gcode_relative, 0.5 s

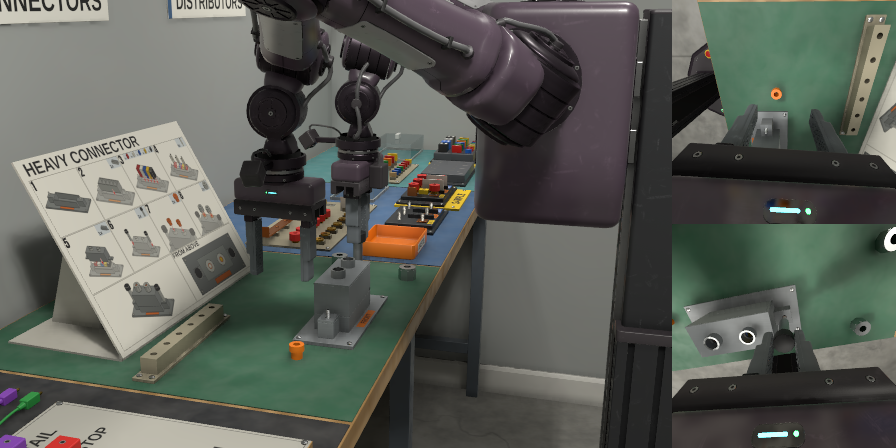R 333 -72 118, 0 0 -100, -10 -100 0, 24. L 372 165 132, 0 0 -100, 100 -9 0, 63. Base. Camera 11 1108 464, 28 -92 -26, -96 -29 0

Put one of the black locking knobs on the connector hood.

T1 G91 G1 X1.3 Y-1.1 Z-12.4 A0.0 B0.0 C0.0 S0.0
